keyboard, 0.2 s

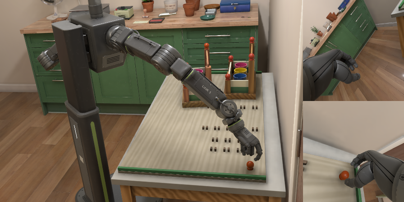R 295 836 1213, 0 100 1, 72 0 -69, 39, tips 12 13 105, 19 65 105, 6 66 105, -8 34 55, -18 33 50. L -404 770 2310, -2 100 2, -53 1 -85, 16, tips 12 -25 105, 20 -53 106, 5 -54 105, -8 -34 56, -18 -33 50. Base. Camera 910, -4 43 90, 99 10 0

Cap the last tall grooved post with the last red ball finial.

R> f13 s2 x1 L> x1
